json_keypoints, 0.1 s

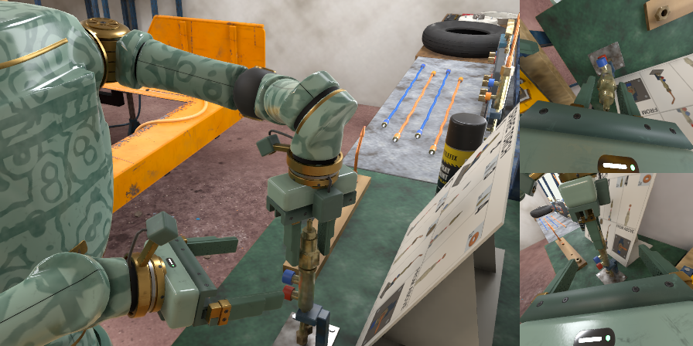R 497 -22 209, 55 79 -26, 82 -57 0, 110. L 540 73 188, -2 0 -100, 57 82 -1, 40. Base. Camera 719 -432 602, -39 78 -48, 90 44 -1
{"right": {"points": [430.1, -117.2, 239.9, 443.3, 14.9, 208.4, 549.9, -59.5, 208.9]}, "left": {"points": [542.0, 73.2, 308.2, 557.1, 97.9, 187.9, 522.4, 48.3, 188.6]}, "base": [0.0, 0.0, 0.000]}

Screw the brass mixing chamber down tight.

{"right": {"points": [430.2, -117.2, 239.7, 443.4, 14.9, 208.1, 549.9, -59.5, 208.7]}, "left": {"points": [542.0, 74.2, 309.3, 543.6, 103.1, 188.9, 536.8, 43.0, 189.6]}}
